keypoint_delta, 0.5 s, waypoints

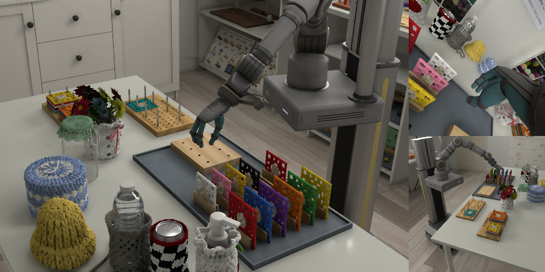R 14 686 1323, -14 99 -2, -85 -13 -51, 19, tips 13 24 105, 18 56 106, 4 55 105. Base. Camera 828, 1 45 89, 100 -1 0

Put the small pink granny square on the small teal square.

R543531430493501482488493476t500499500i500500500m500500500 B500500500
